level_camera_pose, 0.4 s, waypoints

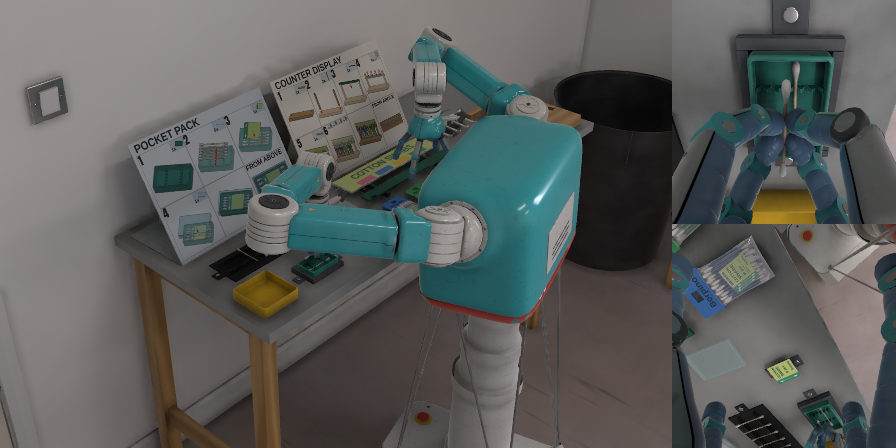R 210 1010 1839, 0 100 0, -46 0 -89, 126, tips 0 -73 123, 72 0 123, 0 72 123, -72 0 123. L -42 1150 1676, 1 100 1, 100 -1 5, 7, tips 0 10 122, 9 0 123, 0 -10 122, -10 0 122. Base. Camera 2000, 0 54 84, 100 0 0
R553753710500600500454500411126t500500500i500500500m500500500r500500500 L490787669501600501600499505007t500500500i500500500m500500500r500500500 B500500500

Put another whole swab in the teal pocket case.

L490792669500600501600500506005t500499500i498500499r501500500
